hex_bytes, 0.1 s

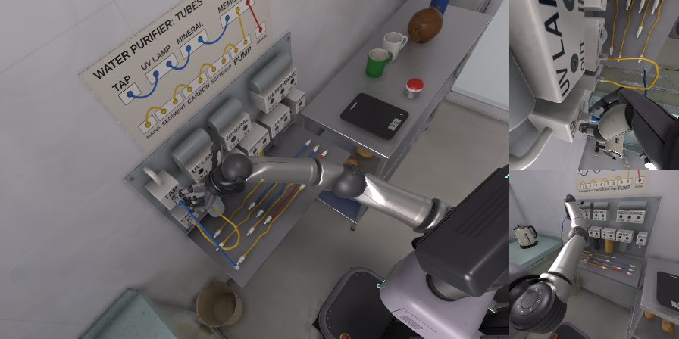R -294 645 317, -99 2 -10, 4 99 -15, 12, tips 12 22 104, 13 57 105, 6 37 59, -8 34 53. Base. Camera 1786, -13 85 51, 99 15 0

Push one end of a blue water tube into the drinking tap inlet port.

7E78176F07F47FE81DC917FE81C7FD8057EE7FF800800800800800800800800800
